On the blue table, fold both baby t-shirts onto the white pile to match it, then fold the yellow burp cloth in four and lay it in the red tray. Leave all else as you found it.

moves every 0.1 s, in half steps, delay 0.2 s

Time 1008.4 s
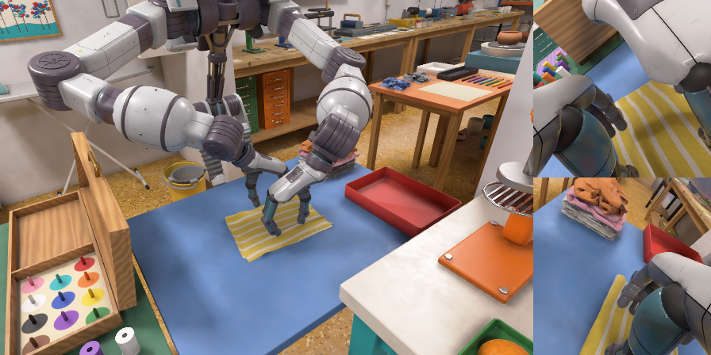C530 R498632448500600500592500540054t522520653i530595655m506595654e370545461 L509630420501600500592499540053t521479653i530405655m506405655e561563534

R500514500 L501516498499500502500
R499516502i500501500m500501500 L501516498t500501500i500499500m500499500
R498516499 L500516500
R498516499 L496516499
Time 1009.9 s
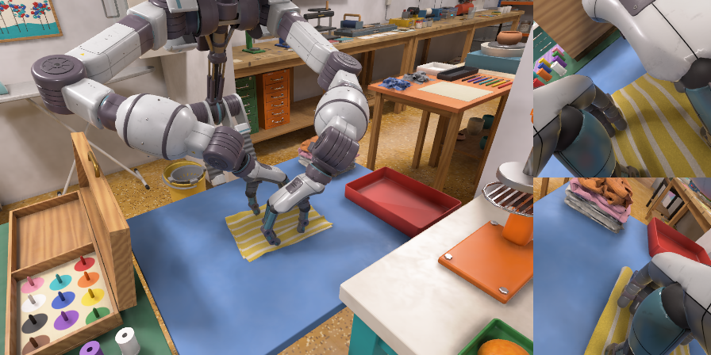C530 R497638448500600500592500540055t522520653i530596655m506596654e371547461 L509637419500600500592500540056t521480653i530404655m506404654e558566534

R500506500 L500504500
R500506500
R500506500
R500508500
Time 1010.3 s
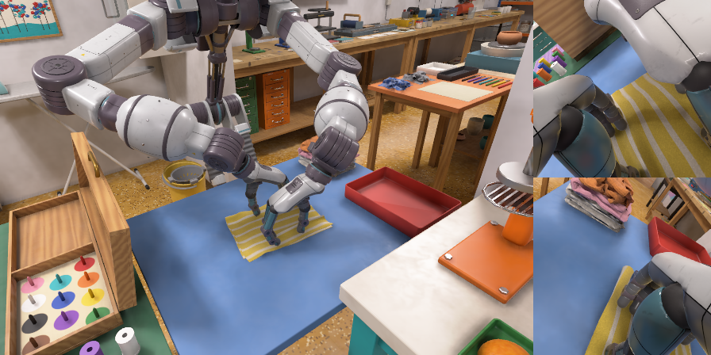C530 R497639448500600500592500540055t522520653i530596655m506596654e371548461 L509637419500600500592500540056t521480653i530404655m506404654e558567534

L500506500
R498506499
hold
Rm500500501
hold
Rt500499500 Lm500498501
Li500500499
hold
Rt500502500i500499500m500499500 Lt500497500i500502500m500501500
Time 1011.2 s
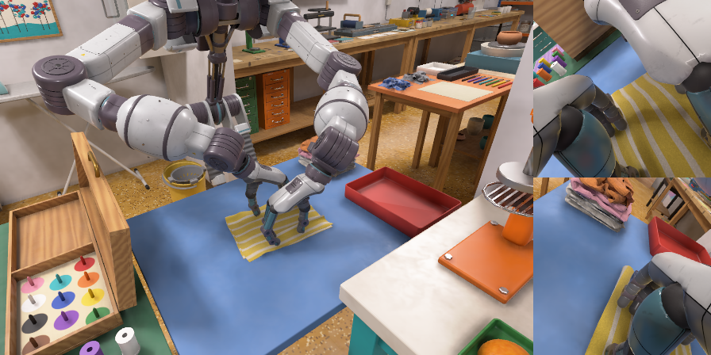C530 R497639448500600500592500540055t521520653i530596655m506596655e371548461 L509637420500600499592500540056t521480653i530404654m506404654e558567534

Rt500509499i500494499m500497499 Lt501491499i500506500m500503500
Rt501516498i500490499m500495499 L501504498t501484498i500511499m500505499
Rt501517498i500490499m500494499 Lt501482497i500511498m500506499
Rt502518497i500489499m500492499 Lt501484497i500510498m500507499
Rt501509498i500493499 L500504500t500494499i500504500
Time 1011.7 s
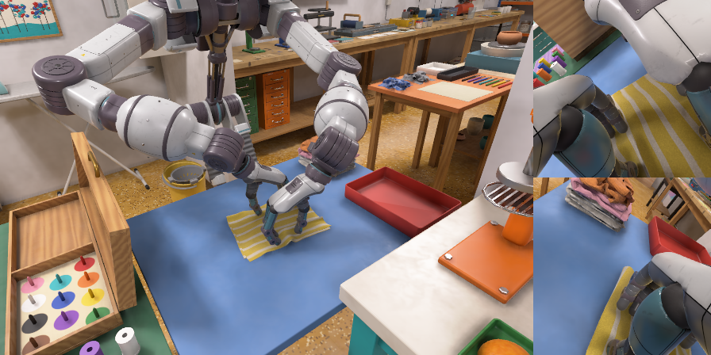C530 R497639448500600500592500540041t522529652i530589654m506592654e371548461 L508637419500600499592500540040t522470652i530412654m506407654e558567534

R500504500t500502500i500497500m500496500 Lt500501501i500501501
R500506500t499496502m500498501 Lt499517503i500489502m500495502
R500500500t499495502i500501501 L500500500i500488502m500493502
Rt499497501i500501501m500498501 Lt499514502i500487501m500493502
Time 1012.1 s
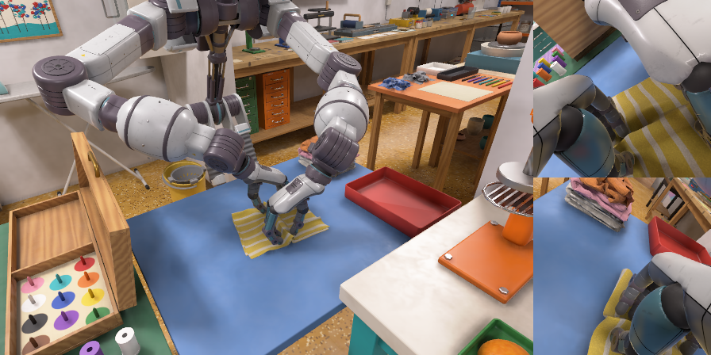C530 R498640448501600500592499540023t523540651i530582653m506585653e371548461 L508637419500600499592501540026t522462651i530418653m506412653e558567534

Rt500499500i500499500m500498500 Lt500509500i500492500m500495501
Rt500501500i500498500m500497500 Lt500506500i500499500
Li500502500
Lt500499500i500503500
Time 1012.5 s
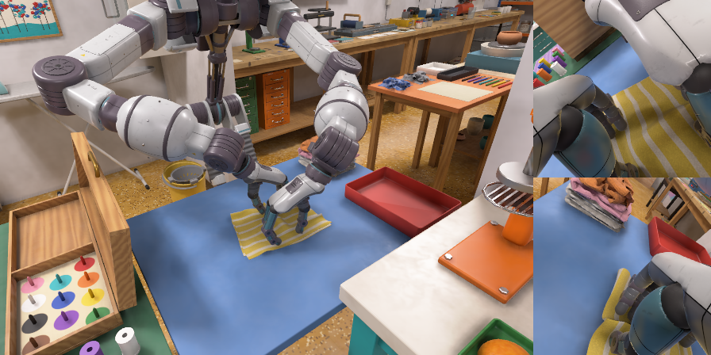C530 R498639448501600500592500540025t522537652i530582654m506584654e371548461 L508637420500600500592500540052t521478653i530404655m506407654e558567534

Rt500499500 Lt500497500i500502500
hold
Rt499498501i500501500 Lm500498501
hold
Lt500501500i500499500m500497501
R498506499t500498501i500501501m500501501
Rt500497501i500502501 L498506499m500496501
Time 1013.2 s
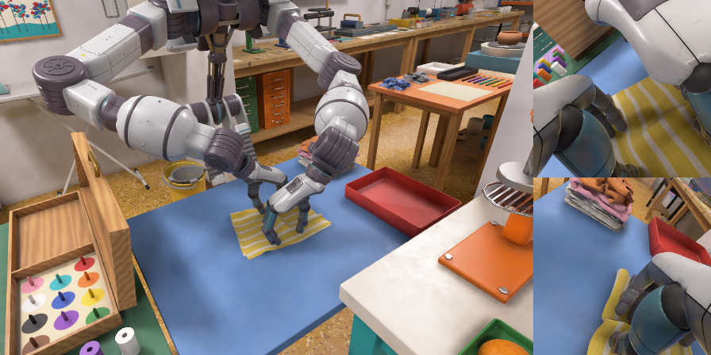C530 R497639448500600500592500540024t522537653i530581654m506582654e371548461 L509637420500600499592501540051t521478653i530406655m506406655e558567534

Rt500496501
Rt500496500m500501500
Rt500495500i500502500
Lm500499500
R501506498t500496501m500502500 Lt501494500i500504500m500502500
Rt500496501 Lt501487498i500509499m500504499
Ri501502500 L501504498t501481497i500512498m500506499
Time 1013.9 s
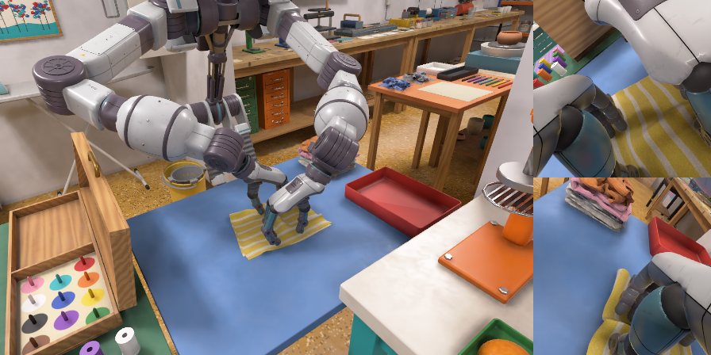C530 R497639448500600500592500540028t522534653i530582654m506583654e371548461 L508637420499600499592501540051t521478653i530406655m506406654e558567534

Ri501502501 Lt501478495i500514497m500509498
Rt499497501 Lt501487497i500509498m500507499
Rt499500500i499500500 L500504500t500498500i500503500m500505500
Rt500506499i499497499m500498500 L500504500t499506502i500498501m500502501
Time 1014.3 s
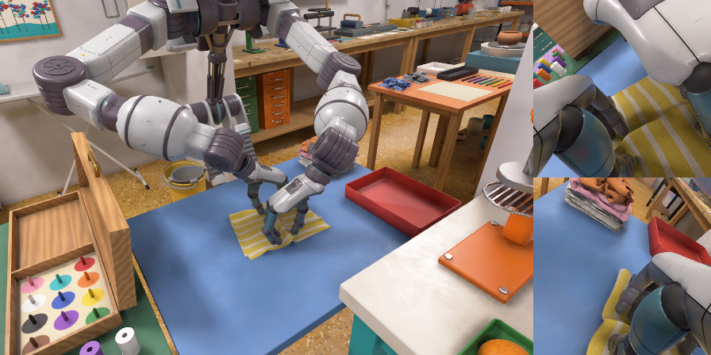C530 R498639448500600500592500540030t522533653i530584654m506584654e371548461 L508637419500600499592501540024t522460650i530419653m506412653e558567534

Rt500510498i499495498m500497499 Lt499508503
Ri500495499 Lt499506502i500497501
Rt500504499i500498500 L501506498t500505502i500498501m500500501
Rt500499500
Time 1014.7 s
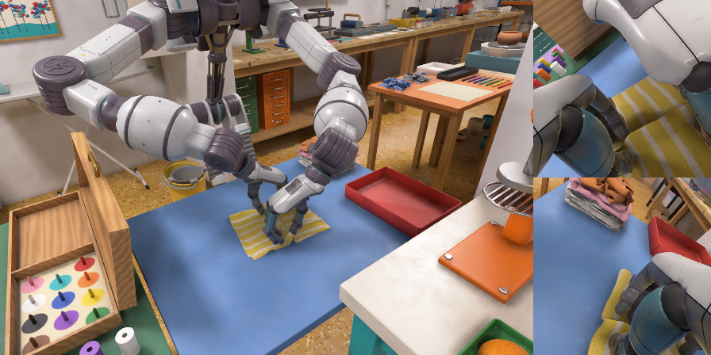C530 R497639448500600500592500540025t522537652i529581654m506583654e371548461 L508637420500600499592501540020t522460651i530421653m506417653e558567534

R500506500t500497501i500501501m500500501 Lt500504501i500499501
Rt500497501i500502501 Lt500506501i500497501m500498501
Rt500497501 L503506500t500509501i500494501m500495501
R498508499 Lt500509501i500492501m500494501
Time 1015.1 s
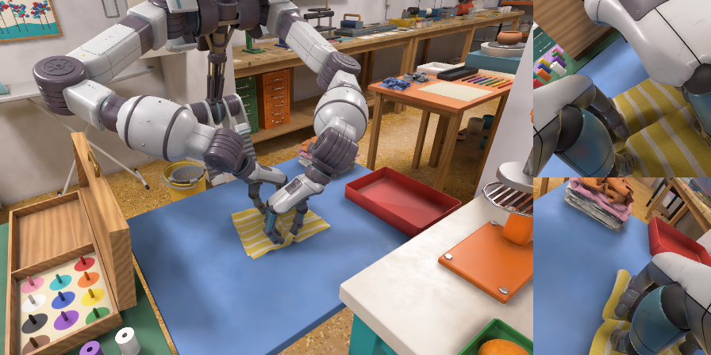C530 R498640448501600500592500540019t521540652i529579654m506581654e371548461 L508637419500600499592500540023t522462652i529420654m506417653e558567534

Lt499509501i500493501
Rt500497501 L500506500t499507501i501494500m500496501
Lt499506501i501495500m500497501
R498506499 Lt500505501m500497501
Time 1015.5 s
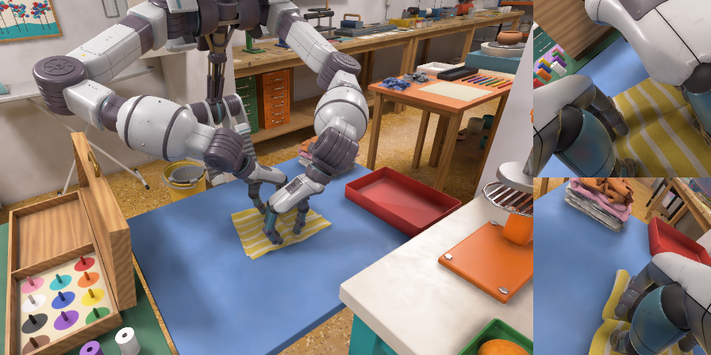C530 R498640448501600500592499540020t521539652i529579654m506581654e371548461 L508637419500600499592500540036t522470653i529414655m506413654e558567534

Lt500501500m500499500
L503506500t501493499i499505500m500501500
Lt501483497i499511498m500505499
L501504498t502474493i499517496m500508498
L501504498t503472491i500518495m500511497
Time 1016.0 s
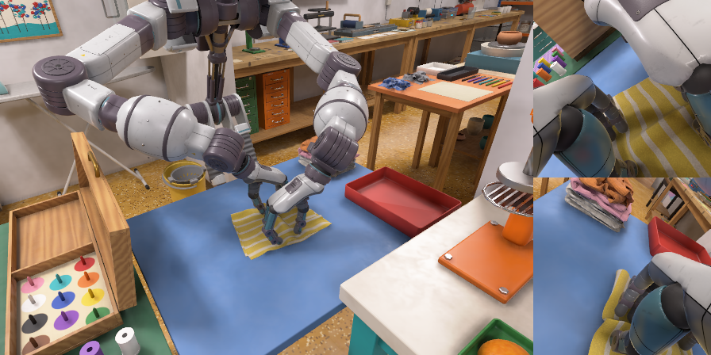C530 R497639448501600500592500540021t521538652i529579654m506581654e371548461 L508637420500600500592500540039t521471653i530410654m506412654e558567534

Lt502482494m500508498
L500504500t500496500i500504500m500504500
L500504500t499503502i500500501m500500501
Lt499506503i500499501m500500501
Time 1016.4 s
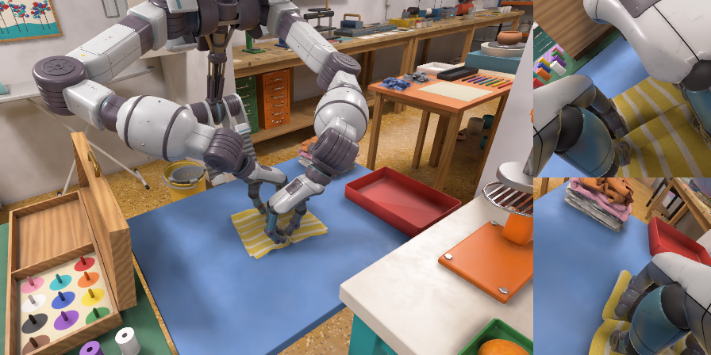C530 R497639448500600500592500540021t522538652i529579654m506581654e371548461 L508637419500600500592500540001t524446647i530427651m506422651e558567534

Lt499508503i500498501m500500501
L500506500t499507503i500497502m500499502
Lt499506502i500496502
hold
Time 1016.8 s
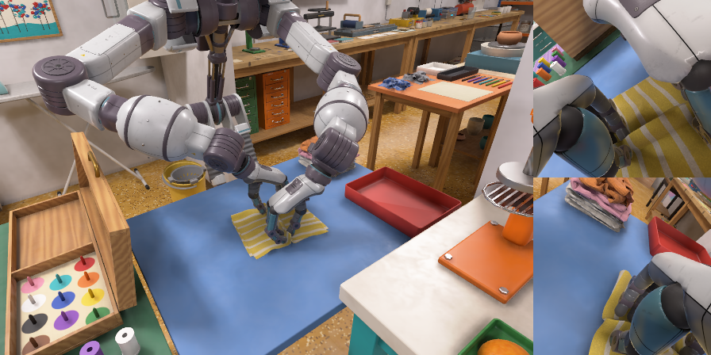C530 R497639448500600500592500540021t521538652i529579654m506581654e371548461 L508637420500600500592500540006t523451650i530426652m506423652e558567534

R500508500t500497500 Lt500506501i500495501m500497501
Rt500496501i500503501 Lt500509501i500494501m500496501
Rt500496501m500501501 L501506498t500510502i500493501m500495501
Rt500496501 Lt500509501m500495501
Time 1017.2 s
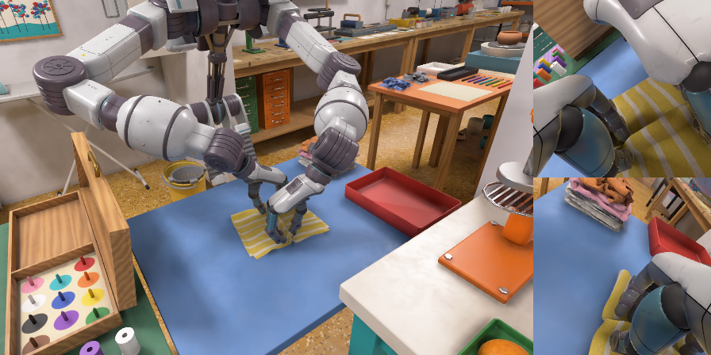C530 R498639448501600500592500540022t521538652i529579654m506581654e371548461 L508637420500600499592501540013t522457652i530424653m506423653e558567534

Rt500495501i501503500 Lt499508501i500495501m500495501
R498506499t500498501i501501500m500499500 Lt500502501i500498501m500498501
Lt500494500i500502500m500501500
Rt500501500i500499500 L500506500t501485497i500508498m500504499
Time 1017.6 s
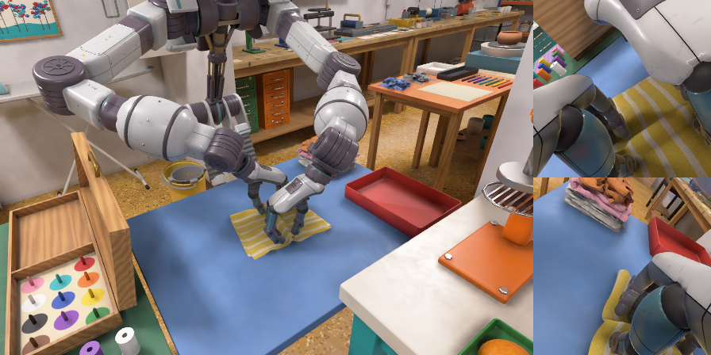C530 R498639448501600500592499540025t521536653i530581654m506581655e371548461 L508637419500600500592500540026t521465653i530419654m506418654e558567534

Rt501507498i500495499m500497499 Lt502478493i500513496m500507498
Rt501513497i499491498m500495499 Lt502478493i500514496m500508498
Rt502521494i499486496m500493498 Lt501486495i500509497
R500506500t502520494i499487496m500493498 Lt501492498i500506499
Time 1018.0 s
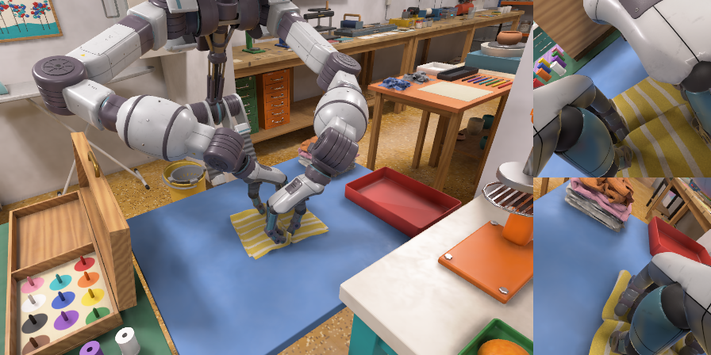C530 R497639448500600500592500540019t521539652i530579654m506579654e371548461 L508637420500600500592501540003t523449649i530428652m506423652e558567534

Rt502512496 L501504498t500495499i500504499m500502500
Rt501504499i500496499m500497500 L501506498t500499500i500502500m500501500
R500506500t501500500i500499500m500499500 Lt499502501i500500501m500501501
Rt500497501i501500501m500500501 Lt499504502i500499501m500500501
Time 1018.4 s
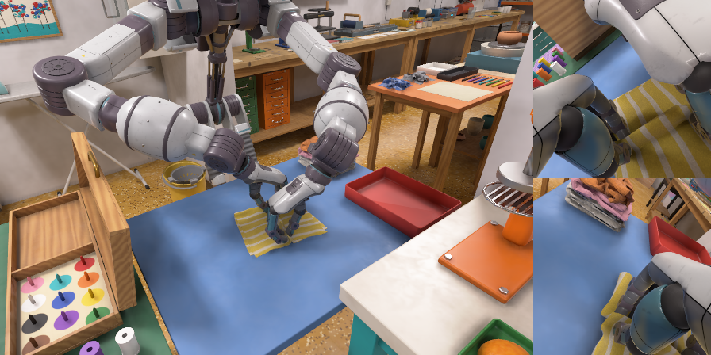C530 R497640448500600500592500540002t522550650i529571652m506574653e371548461 L508637419500600500592500540001t523448650i530428653m506425652e558567534

R501508498t500496502i500501501 Lt499505502i500498501m500499501
Rt500496502i500502501m500501501 Lt499504502m500499501
Rt500496501 Lt500504501
R498508499
Rt500495501i500503501 Lt500505501i500498501
R498506499t500496502m500501501 Lt499505502i500499501m500500502
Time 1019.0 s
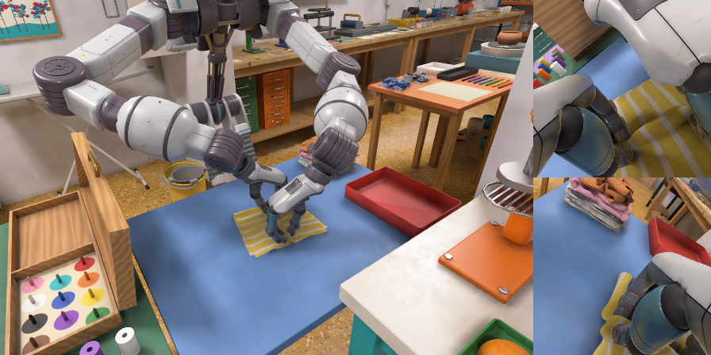C530 R498640448501600500592499540005t522547651i529572653m506573653e371549461 L508637419500600499592501540006t522452652i530426654m506426653e558567534

Rt500500501i500501501 L503506500t500501501m500499501
Rt501508498i500496499m500498499 Lt500495499i500504499m500501500
Rt502513496i500492498m500495499 L503506500t501492498i500506498m500502499
Rt502518494i500489496m500493498 Lt501490497i500507498m500503499
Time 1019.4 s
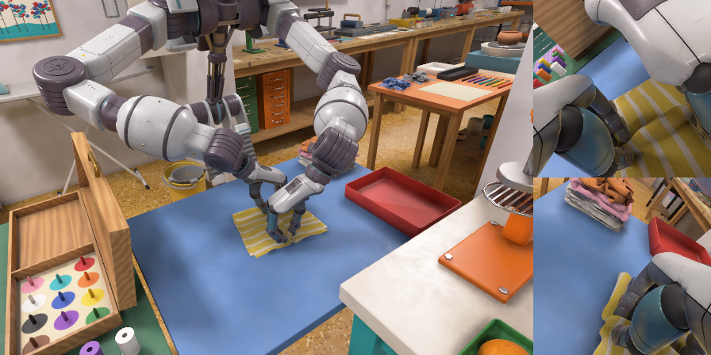C530 R497640448501600500592500540007t521545652i529573654m506574654e371548461 L508637419500600499592500540008t522454653i530426655m506426654e558567534

Rt502517494i500489496m500494498 Lt501488496i500508497m500504499
Rt503525489i500484493m501492496 L500506500t502482493i500512496m500506498
Rt504527488i500482493m501491496 Lt503473488i499518493m500509497
Rt504528487i499481492m501490496 Lt503472487i499519492m501510496
R500508500 Lt503471487
Rt504529487i499481492 Li500520491m501509496
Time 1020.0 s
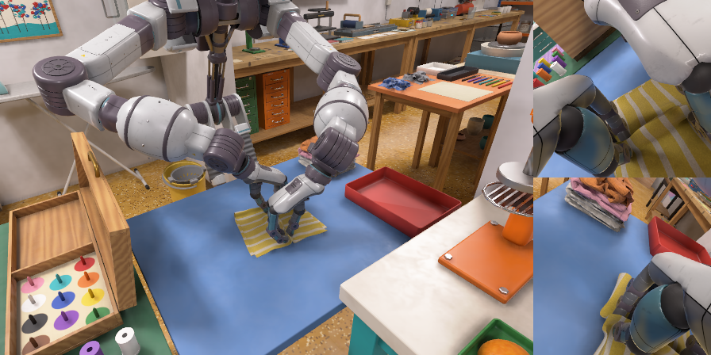C530 R497640448501600500592499540000t522550651i531570653m506571653e371549461 L508637419500600499592501540000t522449651i530430653m506428653e558567534

Rt504529487m500490496 Lt504471486
R500506500i500480492 Lm500510496
hold
Rm500489495
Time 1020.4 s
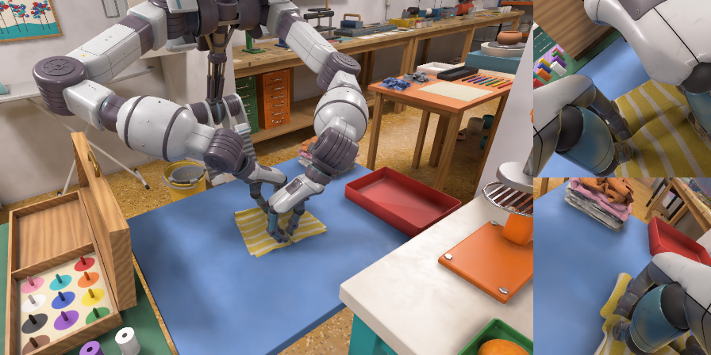C530 R497640448501600500592499540000t522550651i530570653m506571654e371549461 L508637419500600499592501540000t523449651i532430654m506429653e558567534

Rt504530486i500480491
Lt502471486
hold
hold
hold
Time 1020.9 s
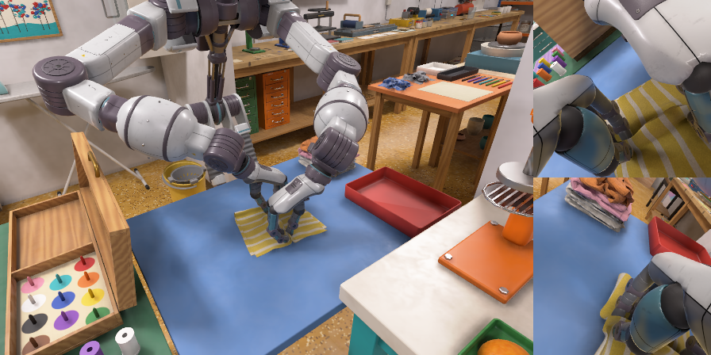C530 R498640448501600500592500540000t522550651i532569653m505570653e371549461 L508637419500600499592501540000t523449651i532430654m506429653e558567534

R500502500 L500500500
R500496500 L501494498
R500488500 L501488498
R500482500 L500482500
R500478500 L499478502
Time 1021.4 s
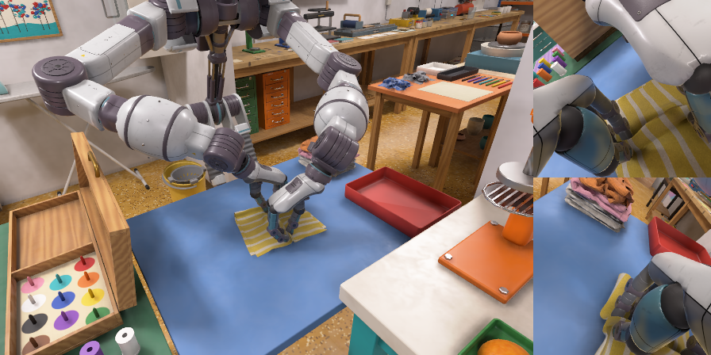C530 R497639448500600500592500540000t522550651i532569653m505570653e371548461 L508636419500600500592500540000t523448651i533430654m506430653e558567534

R500476500 L500476500
R500474500 L500476500
R500474500 L500474500
R500474500 L500474500
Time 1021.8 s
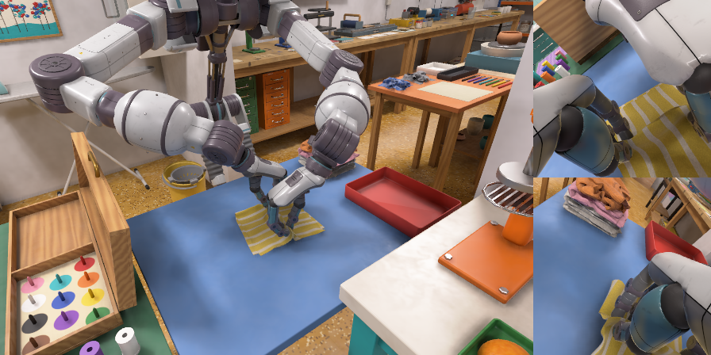C530 R498634448501600500592500540000t522550651i532569653m505570653e370547461 L509631419500600500592500540000t523448651i533430654m506430653e560565534

R500474500500498500500 L503472500
R500474500 L503472500500498500500
R503472500e500484497 L504472498
R503474500e501484496 L503476500
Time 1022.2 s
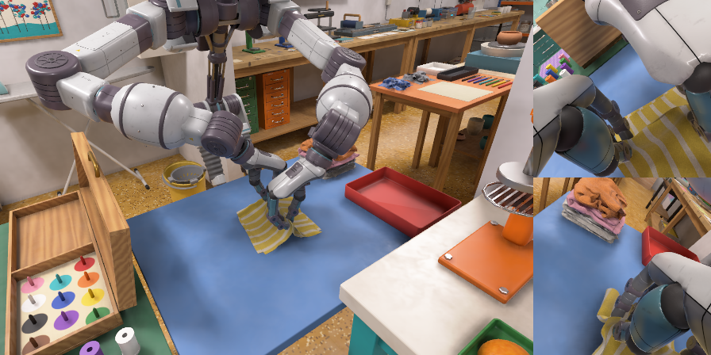C530 R498628448501600500591500541000t522550651i532569653m505570653e369545461 L509625419500600500592500540000t523448651i533430654m506430653e561563534

R503476500 L503476500e510484500
R502480501502498501500 L504480501e510486500
R504478498 L505476496500498500500e507486500
R502486501 L503486500e504494501
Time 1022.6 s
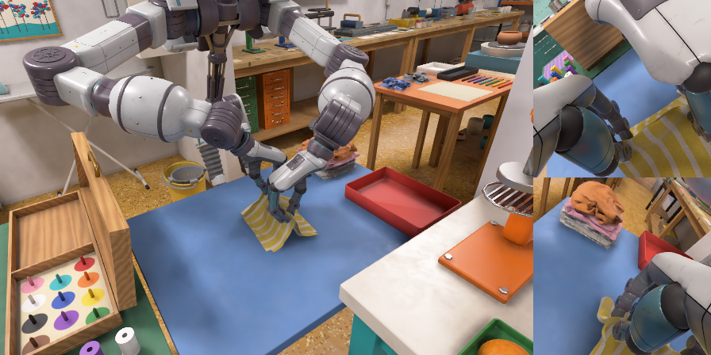C530 R498623448501600500591500541000t522550651i532569653m505570653e369542461 L509620419500600500591500541000t523448651i533430654m506430653e563560534

R502488501 L503490500e504494501
L502492501e502496501
R500498500 L500498500e500498500
hold
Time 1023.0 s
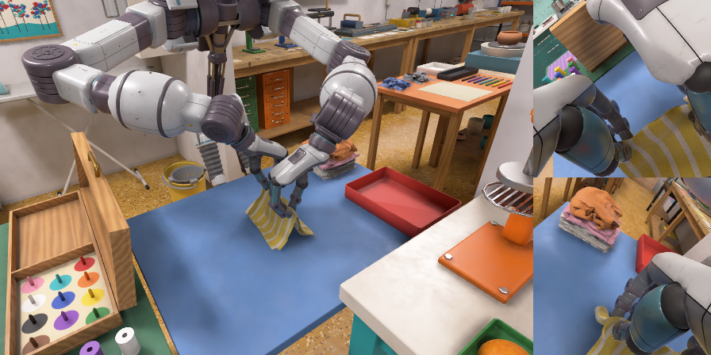C530 R499619448500600500591500542000t522550651i532569653m505570653e369541460 L510617419500600500591500542000t523448651i533430654m506430653e565558534

hold
hold
hold
hold
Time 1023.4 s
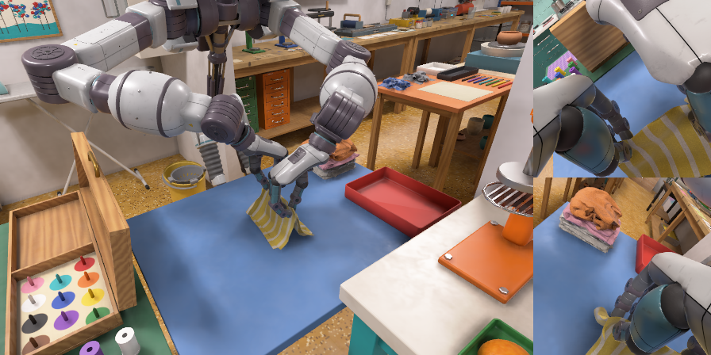C530 R499619448500600500591500542000t522550651i532569653m505570653e369541460 L510617419500600500591500542000t523448651i533430654m506430653e565558534

hold
R503490500 L503490500
R506480499500498500500 L507480500
R508470499 L510472500499498502500
R510470500500498500500 L512470501
R512468501500498500500 L516470502500498500500
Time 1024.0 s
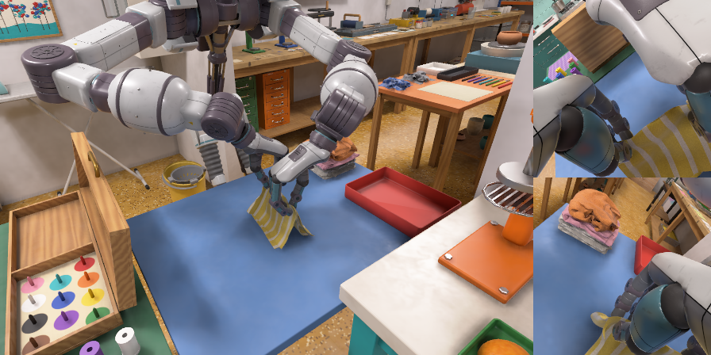C530 R499617447500600500591500542000t522550651i532569653m505570653e369540460 L511615419500600500591500542000t523448651i533430654m506430653e565557534

R514470500500496500500 L516470502500496500500
R517476500 L519476501
R523480499498496499500 L523480502500498500500
R527484500498496499500 L530486502498496499500t503471486
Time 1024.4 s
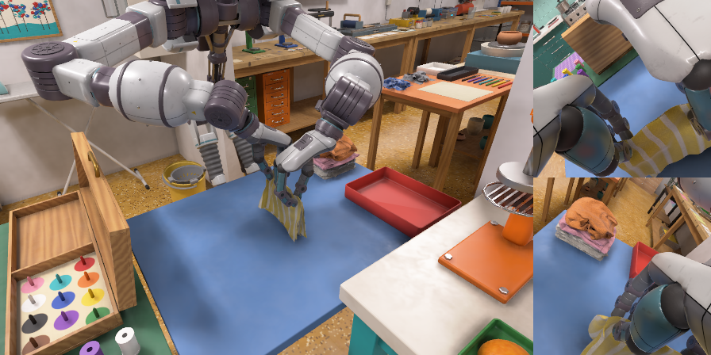C530 R502610448500600500590500544000t522550651i532569653m505570653e371538459 L514608420499600499590501544000t523448651i533430654m506430653e568554536

R533486499498496499500e530494489 L538488502498496499500
R539488500498496499500e535494488 L545488502498496499500
R546490501498496499500e541496487 L549488503498496499500
R548492502498496499500 L554492504498496499500
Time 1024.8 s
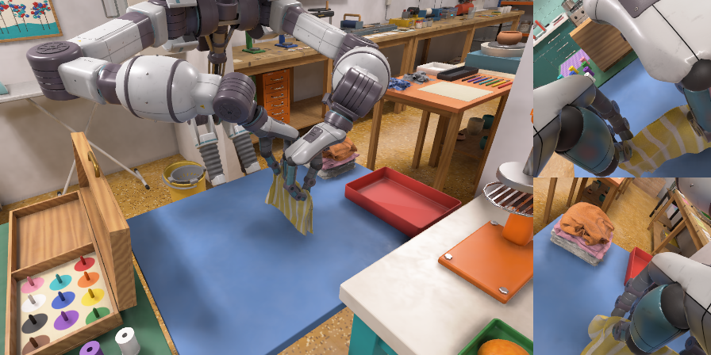C530 R507607447501600499589499546000t522550651i532569653m505570653e376538457 L520605420500600498589501546000t523448651i533430654m506430653e572553538

R550492501498496499500 L557494503498496499500e523490516
R552494503497496498500 L557496503498496499500e525490517
R554498504496496499500 L557498506498494499500e523494519
R551500504497496500500 L556502508497494500500
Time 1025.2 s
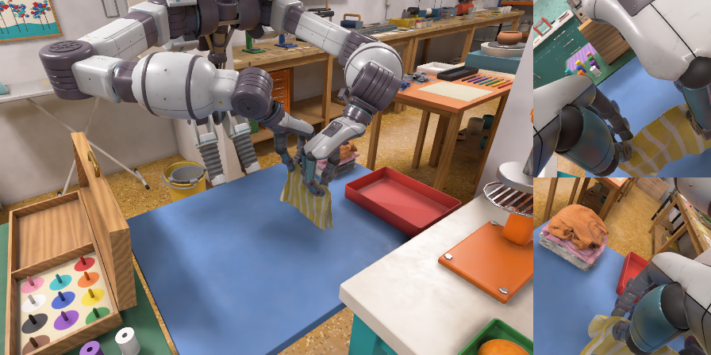C530 R517605448502600498587499549000t522550651i532569653m505570653e385538454 L531602421501600497588501548000t523448651i533430654m506430653e577551541

R552496503497496500500 L558498504
R550500501496494502500 L557502506496496502500
R552500503496494502500 L555500505496496502500
R551500504496496502500 L557500506496494502500
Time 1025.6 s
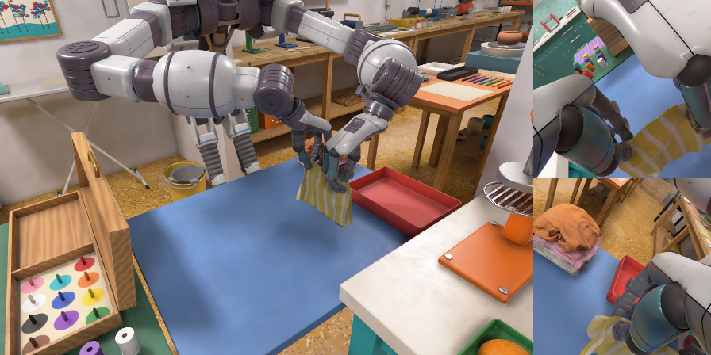C530 R529604448502600496586500552000t522550651i532569653m505570653e396538452 L543602422501600495586502551000t523448651i533430654m506430653e581551545

R551500504494496501500e552492495 L554500506496496502500
R548500505494496501500 L554500506496496502500
R547500506496496502500 L552500510496496502500e519496518
R546502511496496502500 L548504512497496500500
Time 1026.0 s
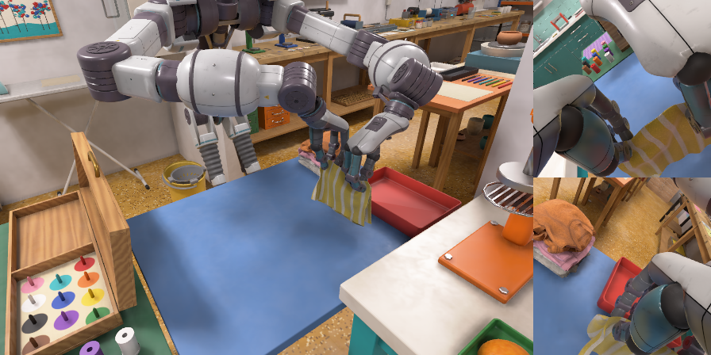C530 R540605449500600494583503555000t522550651i532569653m505570653e408538451 L555602423499600492584505554000t523448651i533430654m506430653e585552549

R546500511496496502500 L548502512496496502500
R542502513495498504500 L544502514495496504500
R540504513494498505500 L543504516497498505500
R538504515494498505500 L543506516497498505500
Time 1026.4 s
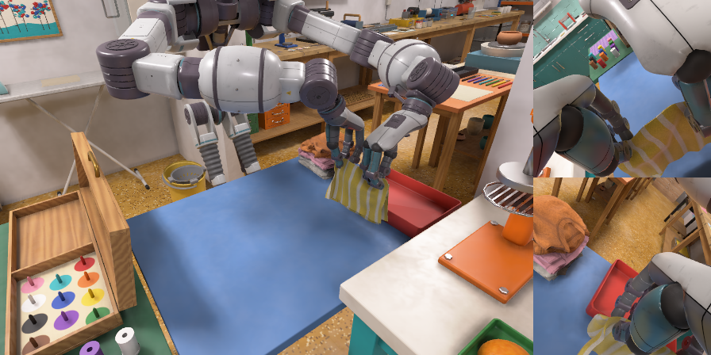C530 R550605450499600491582506557000t522550651i532569653m505570653e420538451 L566602425497599490582508556000t523448651i533430654m506430653e588552553

R537506517495500504500e544490504 L538508515495500504500
R534508514495500504500e541490504 L536508515495500504500
R531508515495500504500e538492505 L533508516497500505500
R528510515497500505500 L530512516497500505500
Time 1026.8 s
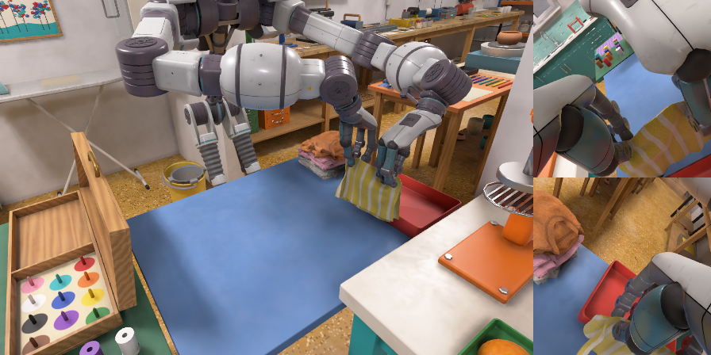C530 R558606453495599487581511558000t522550651i532569653m505570653e430536452 L574603428494599486581513557000t523448651i533430654m506430653e591555558

R527508514498500503500 L525508513497498505500
R524506512496500502500 L524506512498498503500
R517506510496500502500 L520506509497500500500
R511502505 L511504505
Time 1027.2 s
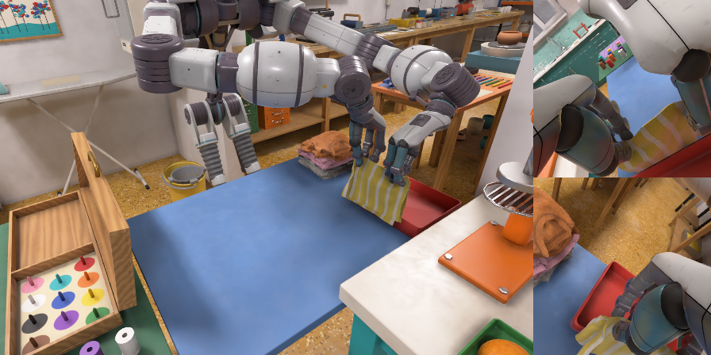C530 R564608456492599485580515557000t522550651i532569653m505570653e438536453 L581605431491598484580517557000t523448651i533430654m506430653e593557562

R503500502
hold
hold
hold
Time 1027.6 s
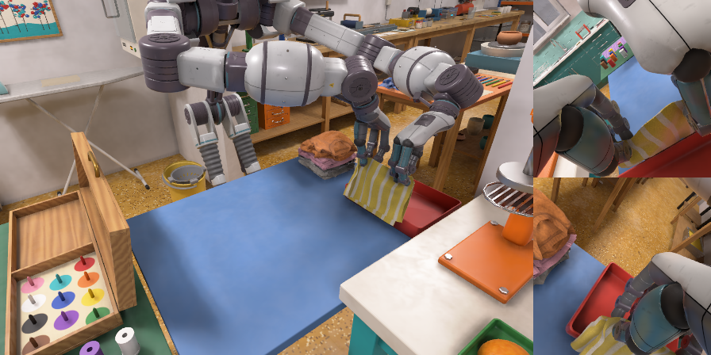C530 R567608458491598483580517557000t522550651i532569653m505570653e441536454 L583606432490598482580518557000t523448651i533430654m506430653e594558563

hold
hold
R503504502 L503504502499500502500
R507508505499500502500 L507508505
R511510505498500503500 L511512505499500504500
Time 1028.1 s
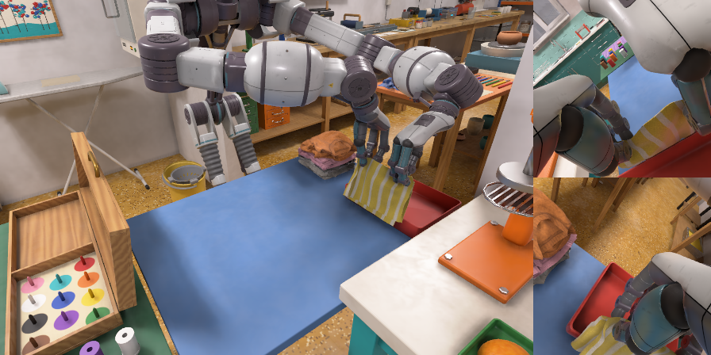C530 R567608458491598483580517557000t522550651i532569653m505570653e441536454 L583606432490598482580518557000t523448651i533430654m506430653e594558563

R511510505498500503500 L511512505
R513512506498500503500 L513514506498500503500e504504508
R511514508498500503500 L513514506498500503500
R511514508498500503500 L514514508498500503500
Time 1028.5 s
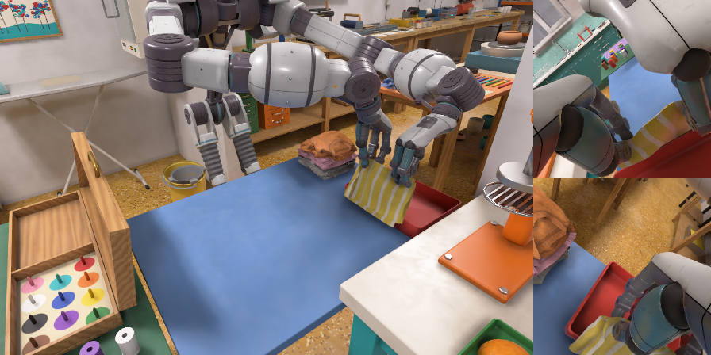C530 R568610458489598482580519557000t522550651i532569653m505570653e443536455 L585608433488598482580520557000t523448651i533430654m506430653e594559564

R513516506498500503500 L513516509498500503500
R514518508497500505500e526496508 L514520508498500503500
R516518509e529496508 L516520509498500503500
R517516510498500503500 L516516509497500505500
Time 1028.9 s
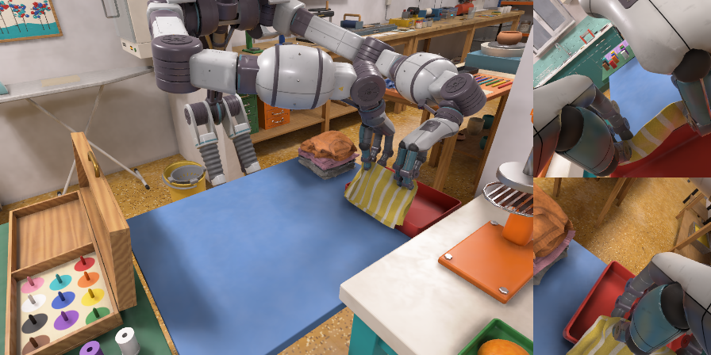C530 R571613460487597481579522557000t522550651i532569653m505570653e448537456 L588611435486597480579523556000t523448651i533430654m506430653e594561565

R515520510498500506500 L516520509
R516518509 L516520509498500503500
R517516507498500503500 L516518509498500503500
R517520510 L517520510498500503500
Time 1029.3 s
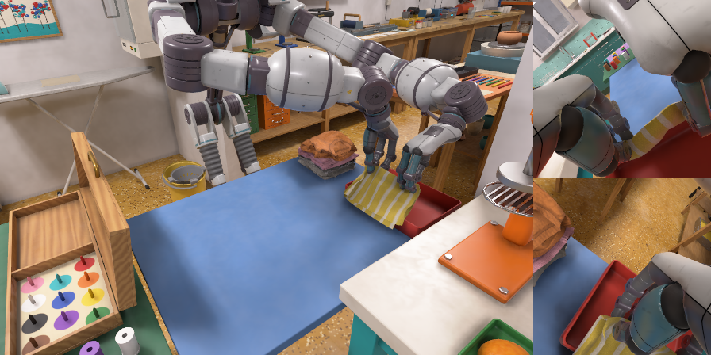C530 R574617462483596479579526556000t522550651i532569653m505570653e454537458 L591615437483596478579527556000t523448651i533430654m506430653e594564566

R517518510497500500500 L517518507
R516520509496500502500 L516520509499500502500
R516520509498500503500 L516520509499500502500
R516520509 L516520509498500503500
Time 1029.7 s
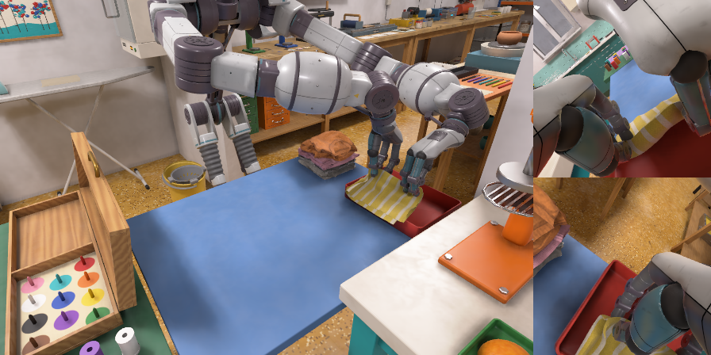C530 R577621463482596478578528556000t522550651i532569653m505570653e458539460 L594619438481595477578529555000t523448651i533430654m506430653e593566567

R516520509499500502500 L516520509
R514518508 L513520509
R513518509497500500500 L511518508
R513518509 L511518508
